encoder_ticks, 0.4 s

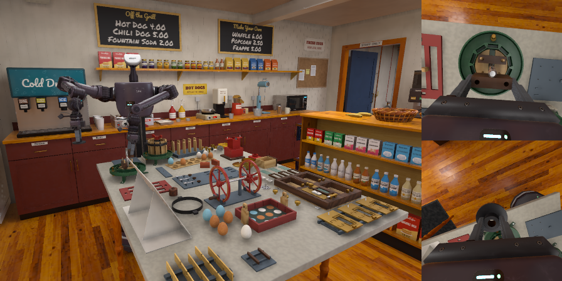R joints 116 49 -124 85 -78 17 -145, 538 -340 282, 0 0 -100, -100 3 0, 33. L joints 95 10 -113 84 -57 7 -89, 496 -44 171, 5 -19 -98, -97 -25 0, 83. Torso joints 856. Base. Camera 2260 65 621, -95 24 -22, 25 97 -1
3365,2603,641,3015,1166,2246,399,33,3128,2157,759,3009,1404,2126,1039,83,856,0,0,2048

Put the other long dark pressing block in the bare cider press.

3366,2604,641,3015,1165,2247,399,0,3116,2149,748,2998,1414,2116,1029,73,856,0,0,2048
